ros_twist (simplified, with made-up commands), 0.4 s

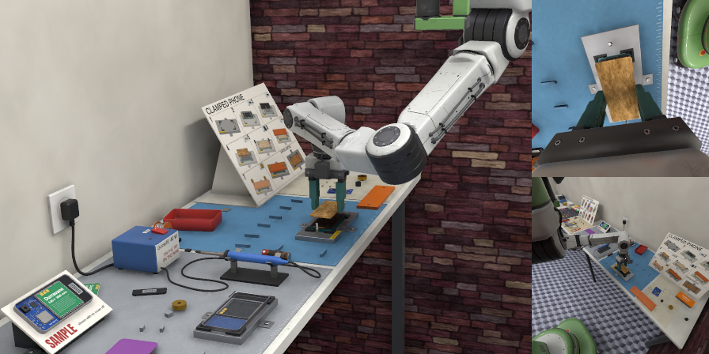R 703 18 881, 0 0 -100, -100 4 0, 53. Base. Camera 195 1702 1448, 35 -90 -27, -93 -36 -4

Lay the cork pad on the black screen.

twist: {linear: {x: 0.002, y: 0.002, z: -0.052}, angular: {x: 0.02, y: 0.02, z: 0.00}}
gripper: {position: 0.051}
cmd_vel: {linear: {x: 0.000, y: 0.000}, angular: {z: 0.000}}
